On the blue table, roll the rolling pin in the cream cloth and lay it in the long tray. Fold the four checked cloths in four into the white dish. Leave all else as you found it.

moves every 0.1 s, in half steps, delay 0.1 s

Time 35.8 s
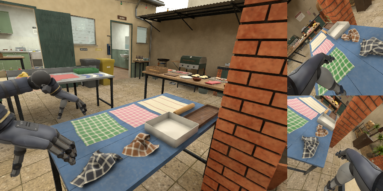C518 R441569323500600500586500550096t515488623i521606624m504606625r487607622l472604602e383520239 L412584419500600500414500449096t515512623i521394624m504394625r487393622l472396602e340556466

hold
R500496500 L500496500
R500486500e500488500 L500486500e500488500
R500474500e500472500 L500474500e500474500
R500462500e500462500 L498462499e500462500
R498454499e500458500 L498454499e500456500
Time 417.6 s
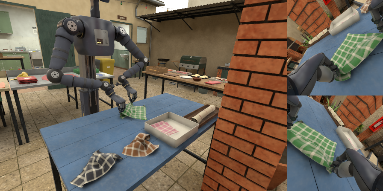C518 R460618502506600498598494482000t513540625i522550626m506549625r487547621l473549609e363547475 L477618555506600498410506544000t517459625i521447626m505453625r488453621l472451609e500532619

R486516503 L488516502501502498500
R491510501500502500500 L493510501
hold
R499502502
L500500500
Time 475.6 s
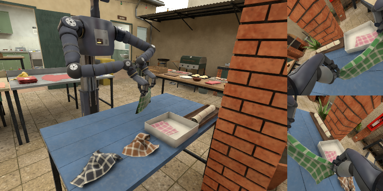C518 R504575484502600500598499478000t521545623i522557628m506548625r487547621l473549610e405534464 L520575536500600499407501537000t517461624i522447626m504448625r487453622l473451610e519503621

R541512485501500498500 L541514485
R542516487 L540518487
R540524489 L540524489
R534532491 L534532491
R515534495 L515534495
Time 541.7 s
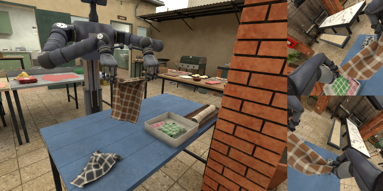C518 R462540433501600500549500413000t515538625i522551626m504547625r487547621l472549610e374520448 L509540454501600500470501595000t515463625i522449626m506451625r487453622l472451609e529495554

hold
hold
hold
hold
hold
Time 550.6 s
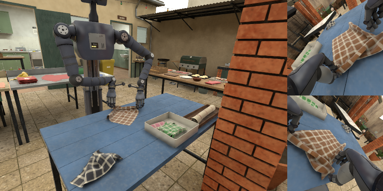C518 R442616534500600493517493402039t515520624i521574626m504574625r487575622l473577609e380560507 L493622538500600493505507600000t515463625i522450626m506451625r487453622l472451609e516520619

R502454494500494500500e480506502
R505462487500484500500e480504491
R506470481500476500500e476500479
R505476472502474501500e474498469
R509478465502472501500e471498466
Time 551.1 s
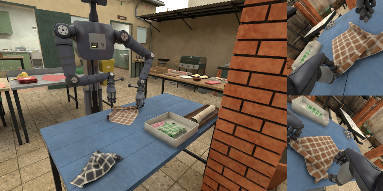C518 R443606530501600494533494406039t515519624i521574626m504574625r487575622l473577609e374560503 L493622538500600493505507600000t515463625i522450626m506451625r487453622l472451609e516520619

R512480457502472501500e469496461
R513482453501472498500
R514486452501472498500
R515488450502472501500
R516490452502472501500
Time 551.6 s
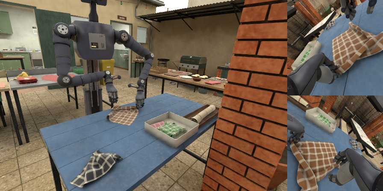C518 R447601517502600496557496418039t515519624i521574626m504574625r487575622l473577609e368557489 L493622538500600493505507600000t515463625i522450626m506451625r487453622l472451609e516521619

R517494455502474501500
R519498460502474501500
R519498465500472500500e498472449
R520500467500472500500e500472450
R520502467502472501500e499472456
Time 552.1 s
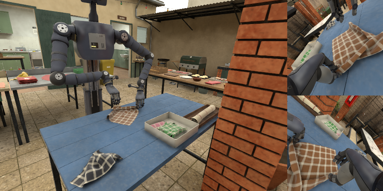C518 R452601507502600498577497436039t515519624i521574626m504574625r487575622l473577609e366550475 L493622538500600493505507600000t515463625i522450626m506451625r487453622l472451609e516521619

R520504467502472501500e497472460
R522504468500472500500e500472463
R520506467500474500500e502472464
R521508470500474500500
R521508470500472500500
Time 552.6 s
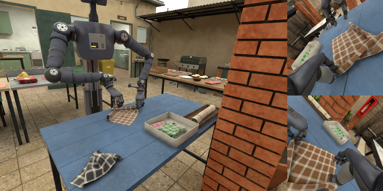C518 R458602498502600499591498458039t515520624i521574626m504574625r487575622l473577609e367542465 L493622538500600493505507600000t515463625i522450626m506451625r487453622l472451609e516521619

R521508470502472501500
R523510471502472501500
R526510470500472500500
R526510470500472500500
R526512474500472500500
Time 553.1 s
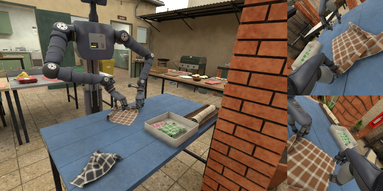C518 R465605489501600500599499484039t515519624i521574626m504574625r487575622l473577609e371534458 L493622538500600493505507600000t515463625i522450626m506451625r487453622l472451609e516521619

R528516475500472500500e537464479
R529522478501472503500
R531528478501474503500
R534530482500474500500
R530528485500478500500
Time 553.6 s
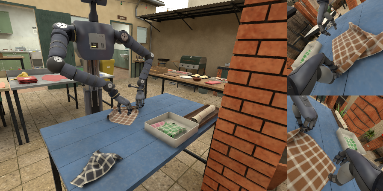C518 R474612482500600500599500513039t515520624i521574626m504574625r487575622l473577609e384525454 L493622538500600493505507600000t515463625i522450626m506451625r487453622l472451609e516521619

R524522489500482500500
R517514492500488500500
R509508495500494500500
R503504499
hold
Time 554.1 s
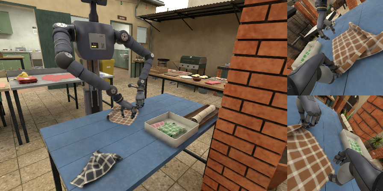C518 R477616481500600500598500520039t515519624i521574626m504574625r487575622l473577609e393520455 L493622538500600493505507600000t515463625i522450626m506451625r487453622l472451609e516521619

hold
R500502500
R500504500
R500508500
R500512500
R498518499
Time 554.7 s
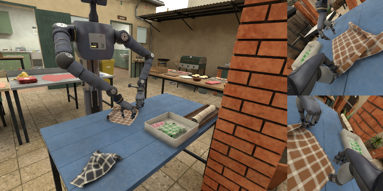C518 R477617481500600500598500520039t515520624i521574626m504574625r487575622l473577609e393521456 L493622538500600493505507600000t515463625i522450626m506451625r487453622l472451609e516521619

R498520499
R500522500
R503522499
R501518498
R500514500
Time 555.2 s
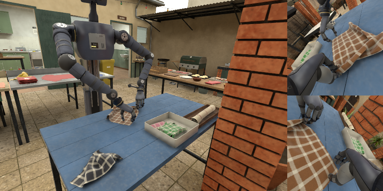C518 R477623480500600500598500520039t515520624i521574626m504574625r487575622l473577609e395523458 L493622538500600493505507600000t515463625i522450626m506451625r487453622l472451609e516521619

R500510500499498502500
R500504500
hold
hold
hold
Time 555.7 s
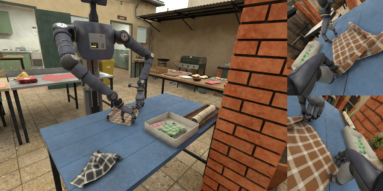C518 R477624480499600500598501521039t515519624i521574626m504574625r487575622l473577609e397523459 L493622538500600493505507600000t515463625i522450626m506451625r487453622l472451609e516521619

R500504500
R500510500
R500512500
R500512500
Ri500501500
hold
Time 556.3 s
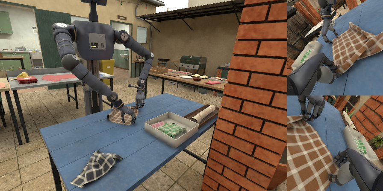C518 R478625480500600500598500521039t515519624i521573625m504573625r487575622l473577609e398523460 L493622538500600493505507600000t515463625i522450626m506451625r487453622l472451609e516521619

R496508498i500502500m500501500
hold
Rt499501500m500502500
R496506498m500502501
Ri501502500
Rt499501501i501502501
Rm499501501
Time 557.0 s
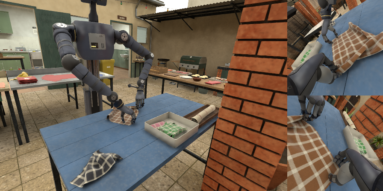C518 R478625480500600500598500521039t515519625i521574625m504574625r487575622l473577609e398523460 L493622538500600493505507600000t515463625i522450626m506451625r487453622l472451609e516521619

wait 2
Rt500507500i500494500m500495500r500495500l500495500
R498506499
Rt500507499i500493499m501494499r500495500l500495500
R496506498t500508499i500493499m500494499r500495500l500495500
Rm500495500r500495500l500495500
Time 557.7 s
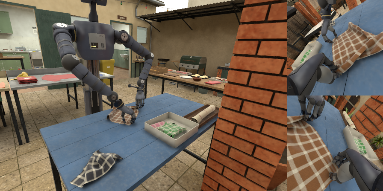C518 R478625480499600500598501521028t515525625i521568625m504569625r487569622l473571609e398523460 L493622538500600493505507600000t515463625i522450626m506451625r487453622l472451609e516521619

Ri500496500m500496500r500495500l500495500
R498506499t500504500i500496500m500496500r500495500l500495500
Rt500504500i500496500m500495500r500495500l500495500
R498508499t500504500i500496500r500495500l500495500
Rt500505500i500496500m500495500r500495500l500495500
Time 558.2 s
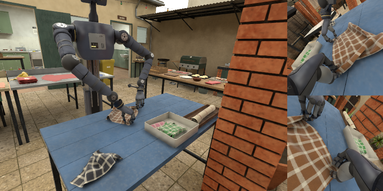C518 R478625481499600500598501521015t515531625i521561625m504561625r487561622l473563609e398523460 L493622538500600493505507600000t515463625i522450626m506451625r487453622l472451609e516521619

Rt500506500i500496500m500495500r500495500l500495500
Rt501506500i500495500m500495500r500495500l500495500
R498506499t501507499i500495500m500495500r500495500l500495500
Rt501507499i500495500m500495500r500495500l500495500
R498508499t500506500i500495500m500495500r500495500l500495500
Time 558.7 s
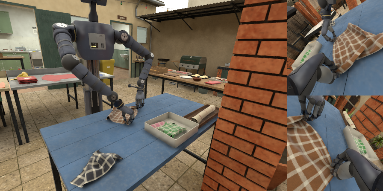C518 R478625481499600500598501521001t515538625i521554626m504554625r487553622l472555609e398523460 L493622538500600493505507600000t515463625i522450626m506451625r487453622l472451609e516521619

Rt500505500i500494499m500495500r500495500l500495500
Rt500501499i499494498m500494499
Rt502518493i498491496m501495497
Rt504533485i498483493m501492495
Rt506544476i498477489m501489494
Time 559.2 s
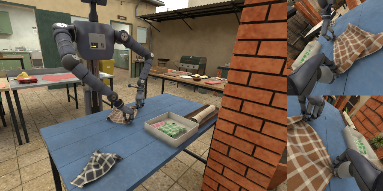C518 R478625481500600500598500521000t515539625i520551626m504549625r487547622l472549609e398523460 L493622538500600493505507600000t515463625i522450626m506451625r487453622l472451609e516521619

hold
hold
Rt506535479i498474487
Rm503489494
Rt507532480
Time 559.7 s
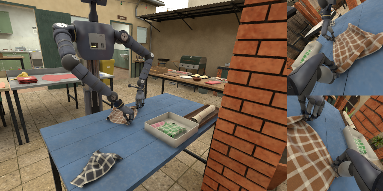C518 R478625480500600500598500521000t514550622i522552626m504547624r487547622l472549609e398524460 L493622538500600493505507600000t515463625i522450626m506451625r487453622l472451609e516521619

hold
hold
hold
hold
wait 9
R498502499500500500500
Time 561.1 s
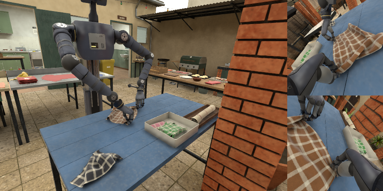C518 R478625480500600500598500521000t516549622i523553626m507547625r487547622l472549609e398523460 L493622538500600493505507600000t515463625i522450626m506451625r487453622l472451609e516521619

R497502501
R497500501
R497494501
R497486501
R497482501
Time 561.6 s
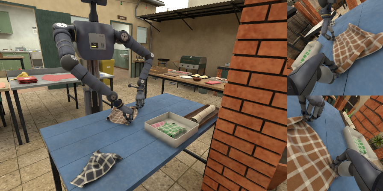C518 R477623481500600500598500521000t517549622i523553626m507547625r487547622l472549609e396524459 L493622538500600493505507600000t515463625i522450626m506451625r487453622l472451609e516521619

R498480499499502497500
R498480499
R498484499
R500488500t500511495i497488495m497499498r500504500l500504500
R501492503
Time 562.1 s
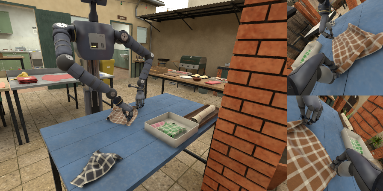C518 R477619481501600500598499520000t516549622i523554627m505548624r487549622l472551609e392523457 L493622538500600493505507600000t515463625i522450626m506451625r487453622l472451609e516520619

R500496500t500509497i497489496m498499499r500503500
Rt501508496i498489496
Rt500502498i499492497m500501500
Rt500496500i500495499m500502501
R500498500t499496500i499496499
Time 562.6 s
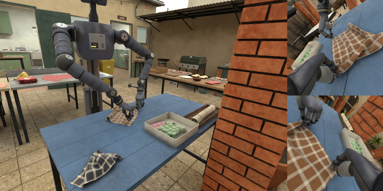C518 R477619480501600500598499520000t515548622i523554627m504548624r487551622l472553609e392523456 L493622538500600493505507600000t515463625i522450626m506451625r487453622l472451609e516521619

Rt499498500i500496499m499502501
R500500500501500498500t499495501i500499500m499506502r500503500l500503500
R498500499501502498500t499484502i500510501m498514502r500512501l499511501
R498500499500506500500t499475502i501518501m499519503r500516500l500517501
R500500500500508500500t500478500i500519500m500515500r500518500l501517500
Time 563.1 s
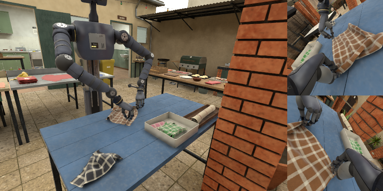C518 R477618480502600500598499518014t514532624i523561628m502561627r487562622l471563610e391524456 L493622538500600493505507600000t515463625i522450626m506451625r487453622l472451609e516521619

R499500502501512498500t500487500i499514499m501513499
R498498499502516496500i498506498l501506499
R498498499502518496500
R499498497499518497500t501500500
R499500497499514497500m501500500
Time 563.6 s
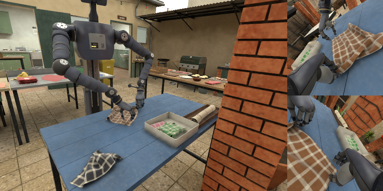C518 R477618480504600500600496504039t514519624i521574626m503574626r487573622l473575609e384532459 L493622538500600493505507600000t515463625i522450626m506451625r487453622l472451609e516521619

R499500497501512498500t501501501i500499500
R499500497501508498500
R500498500500506500500
R500500500500504500500
hold
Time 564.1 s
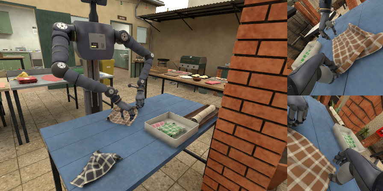C518 R477618480505600500600495496038t515520625i521573626m504574626r487573622l473575609e381535461 L493622538500600493505507600000t515463625i522450626m506451625r487453622l472451609e516521619

hold
hold
R500504500
R499508502
R499512502500502500500
R500516500
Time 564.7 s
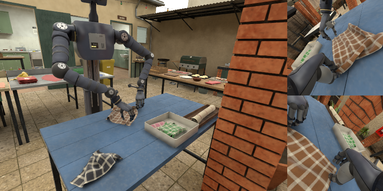C518 R477620480505600500600495495038t515520625i521573626m504574626r487573622l473575609e381536462 L493622538500600493505507600000t515463625i522450626m506451625r487453622l472451609e516521619

R500520500500504500500
R498518499
R500514500
R500508500500502500500
R499506502
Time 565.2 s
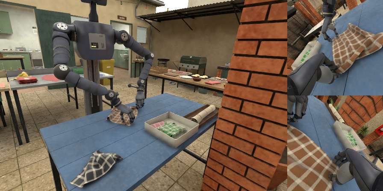C518 R477624480505600500600495493038t515520625i521573626m504574626r487573622l473575609e382539465 L493622538500600493505507600000t515463625i522450626m506451625r487453622l472451609e516521619

R500502500
hold
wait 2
R500502500
R500508500
R500512500
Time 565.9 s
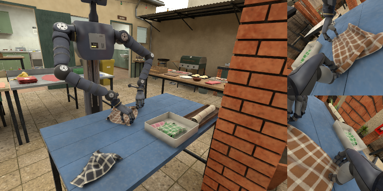C518 R477625480505600500600495493038t515520625i521573626m504574626r487573622l473575609e382539466 L493622538500600493505507600000t515463625i522450626m506451625r487453622l472451609e516521619

R500512500
R498514499
R498512499t501502500
R496510498
R496508498
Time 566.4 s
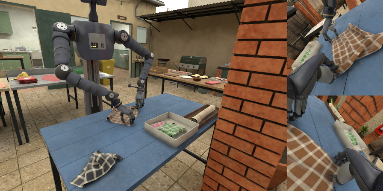C518 R477625480504600500600496493038t514520624i521573626m504574626r487573622l473575609e383539466 L493622538500600493505507600000t515463625i522450626m506451625r487453622l472451609e516521619

Rt502502500
R498506499
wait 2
Rt501506500i500493500m500494500r500494500l500496500
Rt501505500
Rt500505500i500493500m500494500r500494500l500495500
Rt500505500i500493500m500494500r500494500l500495500
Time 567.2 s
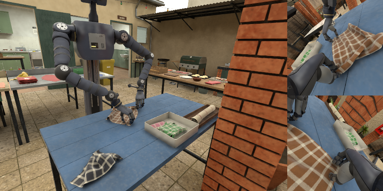C518 R477625480504600500600496493029t515523624i521567626m504568626r487568622l473572609e382539466 L493622538500600493505507600000t515463625i522450626m506451625r487453622l472451609e516521619

Ri500493500m500494500r500494500l500495500
Rt500505500i500493500m500494500r500494499l500495500
Rt500506500i500493500m500494500r500494499l500495500
Ri500493500m500494500r500494500l500495500
Rt501506500i500492499m500494500l500495500
